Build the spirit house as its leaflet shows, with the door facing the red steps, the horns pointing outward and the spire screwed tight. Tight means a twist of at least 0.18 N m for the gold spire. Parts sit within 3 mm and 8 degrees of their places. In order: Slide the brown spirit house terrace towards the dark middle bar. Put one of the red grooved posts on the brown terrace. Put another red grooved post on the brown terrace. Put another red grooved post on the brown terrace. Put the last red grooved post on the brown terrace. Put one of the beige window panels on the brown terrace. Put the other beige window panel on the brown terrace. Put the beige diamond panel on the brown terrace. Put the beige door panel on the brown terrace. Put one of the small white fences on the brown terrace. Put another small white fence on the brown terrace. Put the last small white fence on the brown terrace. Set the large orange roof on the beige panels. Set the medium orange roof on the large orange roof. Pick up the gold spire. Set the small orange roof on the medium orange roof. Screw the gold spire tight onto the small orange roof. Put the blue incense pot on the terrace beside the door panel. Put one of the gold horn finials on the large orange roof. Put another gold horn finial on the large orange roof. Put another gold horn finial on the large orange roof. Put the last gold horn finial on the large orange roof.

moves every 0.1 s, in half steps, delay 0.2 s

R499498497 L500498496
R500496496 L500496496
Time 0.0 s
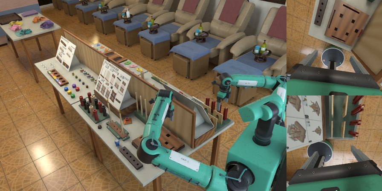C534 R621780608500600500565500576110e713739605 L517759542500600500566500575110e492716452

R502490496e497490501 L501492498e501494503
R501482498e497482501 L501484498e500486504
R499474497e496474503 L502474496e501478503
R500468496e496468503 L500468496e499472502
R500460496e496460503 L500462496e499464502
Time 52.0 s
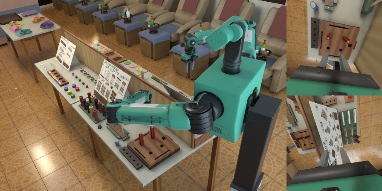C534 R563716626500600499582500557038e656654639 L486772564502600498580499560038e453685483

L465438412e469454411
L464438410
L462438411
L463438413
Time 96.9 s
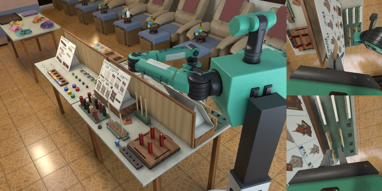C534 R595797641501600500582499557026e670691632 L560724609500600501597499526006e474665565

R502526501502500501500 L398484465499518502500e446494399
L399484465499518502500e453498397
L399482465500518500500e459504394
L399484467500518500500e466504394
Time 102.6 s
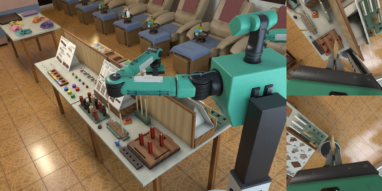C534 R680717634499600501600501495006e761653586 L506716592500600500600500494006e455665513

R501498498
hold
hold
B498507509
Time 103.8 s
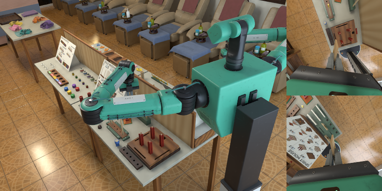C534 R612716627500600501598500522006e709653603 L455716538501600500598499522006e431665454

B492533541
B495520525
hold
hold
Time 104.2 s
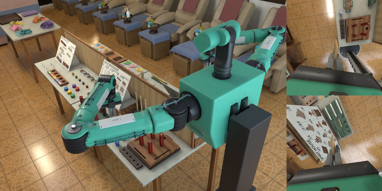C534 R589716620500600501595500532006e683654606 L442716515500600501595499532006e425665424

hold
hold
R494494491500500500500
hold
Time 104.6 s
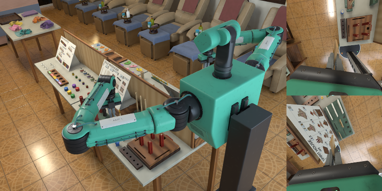C534 R590717622499600500595501532006e682654606 L444716516500600500595500532006e426665423

hold
hold
hold
hold
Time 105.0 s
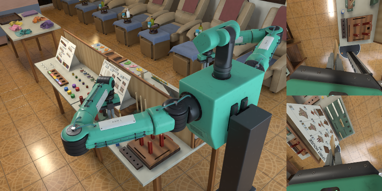C534 R589716620500600500595500532006e682653606 L442716515500600500595500532006e426665423

L512510511500508500500
L521522526500516500500
L532536541500526500500
L539544554500532500500
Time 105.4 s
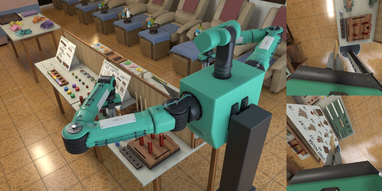C534 R590716621499600500595501532006e682653606 L445718518500600500596500527006e424665427

L546550562500536500500
L546550562502536501500
L546552562503536500500e492514587
L546552559501536498500
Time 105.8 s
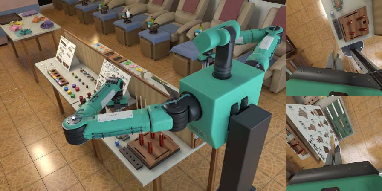C534 R589716621499600500595501532006e682653606 L453729531500600499600500502006e421668444

L546550559502536501500
L546550559502536501500
L544550561501538498500
L544550561501538498500
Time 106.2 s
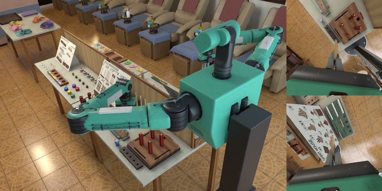C534 R590716621499600500595501532006e682654606 L463740544499600499597500475006e421672462

L544550558502536501500e518522586
L544550558502536501500e522524584
L544550561502536501500e524524581
L546552559501536498500
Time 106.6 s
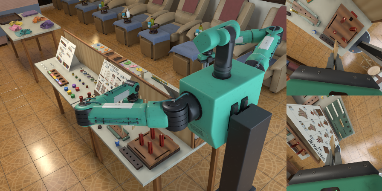C534 R590716621499600500595501532006e682653606 L472751558500600499586500449006e425678480

L543550560501536498500
L542550557502536501500
L537552550502534501500
L530552540501528498500
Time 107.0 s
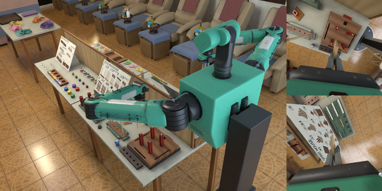C534 R590716621499600500595501532006e682653606 L483764573499600499567500426006e431684496

L519548524501516498500
L508538509
L502522501
L500506497
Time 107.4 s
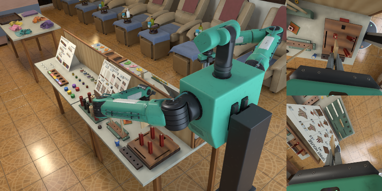C534 R590716621499600500595501532006e682653606 L486774578500600499559499419006e437690503

hold
hold
hold
hold
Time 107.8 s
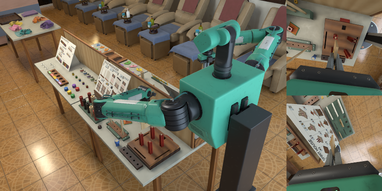C534 R590716621499600500595501532006e682653606 L486774578500600500559500419006e437691504

L498498496
L495498494
hold
hold
hold
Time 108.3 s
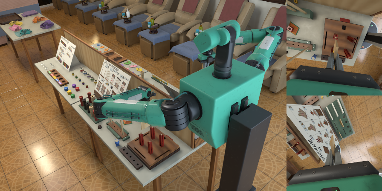C534 R590716621499600500595501532006e682653606 L486774578500600500559500420006e437691503

L500514497e504502505
L500528497502500501500
L500532497
L500528497
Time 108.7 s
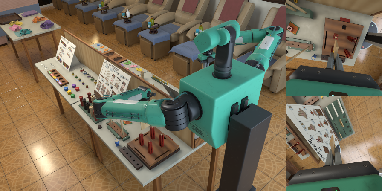C534 R590716621499600500595501532006e682654606 L486777578500600500559500420006e437692504

L500524497
L500524497
L500532497
L501542496
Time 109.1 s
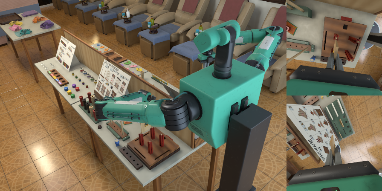C534 R590716621499600500595501532006e682653606 L486783578500600500559500420006e438695504

L501550496
L500556497
L498556499e519528512
L500554497
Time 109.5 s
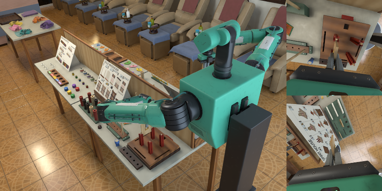C534 R590716621499600500595501532006e682653606 L486793578500600500559500420006e441701505

L500550497
L499548494
L498536496
L500524497
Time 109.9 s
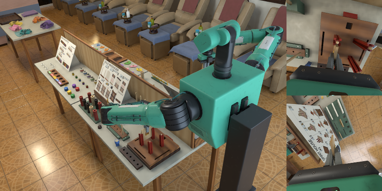C534 R590716621499600500595501532006e682654606 L486804578500600500559500420006e444707506

hold
L501504496
hold
hold
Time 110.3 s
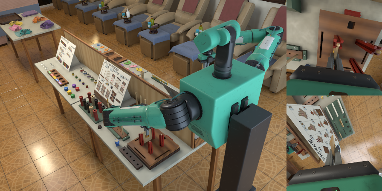C534 R590716621499600500595501532006e682653606 L486808578500600501559501420006e445709506

L498498499500500500500
hold
hold
hold
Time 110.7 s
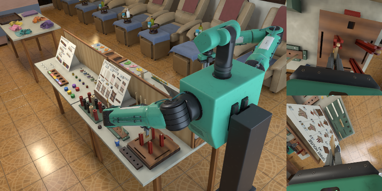C534 R590716621499600500595501532006e682654606 L486808578500600500559500420006e445709506

hold
L500498497
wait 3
R480500483500508500500 L500498497500500500514
R460504467500516500500 L500494497
R436508452500524500500 L500480497
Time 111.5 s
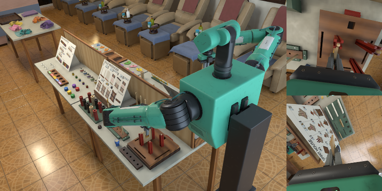C534 R589716621499600500595501531006e681653607 L486808578500600500559500420006e445709506

R422510441500530500500e416466542 L499458494
R414512435500532500500 L496430492
R413512432502534501500 L491408486500496500500
R413512432500534503500 L483408470500484500500
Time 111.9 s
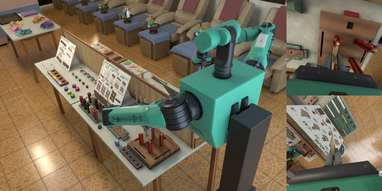C534 R576719611500600500599500513006e664647615 L486802578500600500559500420020e442704504

R415510434499534502500e386476529 L475418456500474500500e460454457
R415510434499536502500e380476523 L465424444500466500500e458454446
R415512436500536500500e380482517 L460424437498464499500
R418514439500534500500e386492512 L458424433498464499500
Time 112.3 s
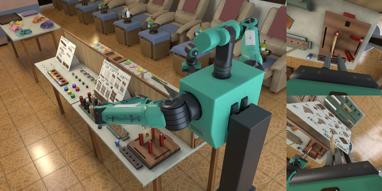C534 R557722597500600500599500487006e641641621 L481784571499600501570501428020e433694495

R425518444500532503500e392498504 L456422435498464499500
R428530446500528503500e394506501 L458422436500464500500
R429544444499524502500e390518497 L461422436499462502500
R432556447499526502500 L461424436497462500500
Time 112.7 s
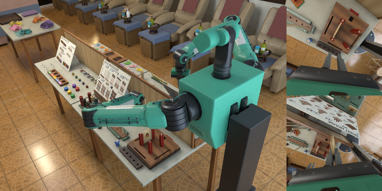C534 R538727584500600500592500461006e617640623 L471765556500600501588501452020e425685478

R436566452502528501500 L460424437498464499500
R439572454502528501500 L461424436498464499500
R440572453499526502500 L461422436500464500500
R442572454499524502500 L461422436499464502500
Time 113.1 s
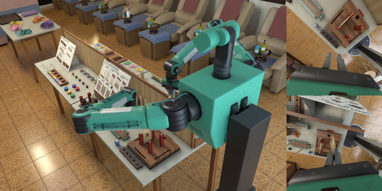C534 R525739574501600500584500446006e594647620 L463751544500600500597500474020e421677460

R444574455502524501500e412552471 L462422437497464500500
R442574457502524501500e417554468 L462422437498464499500
R442574457500524503500e425558464 L461422438500464500500
R447576460500524503500 L461424438500464500500e515478426
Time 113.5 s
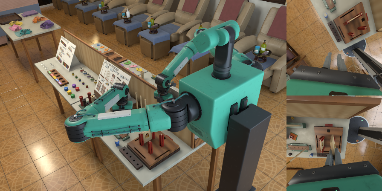C534 R512754564501600500573500431006e575659614 L454735530500600500600500501020e422670441

R457576468500522503500 L466428442498466499500
R473560480499514502500 L474440455497474500500
R492548491 L484462471497482500500
R500524500 L494478488
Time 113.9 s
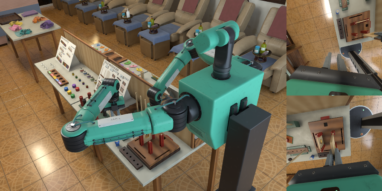C534 R501771556500600500560500420006e563671607 L445720518500600500596500526020e425666426

hold
hold
hold
hold
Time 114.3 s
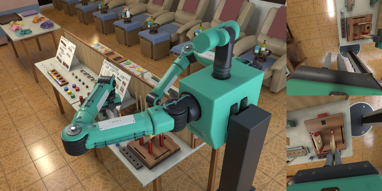C534 R500775556500600500559500420006e563673607 L444716515500600499595500532020e425666424

hold
L506498499
L509498502
hold
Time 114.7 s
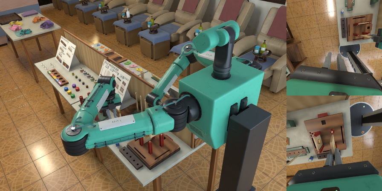C534 R500775555500600500560500420006e563673607 L443716515500600499595500532020e425666424

hold
hold
R504512501
R505528504499498502500
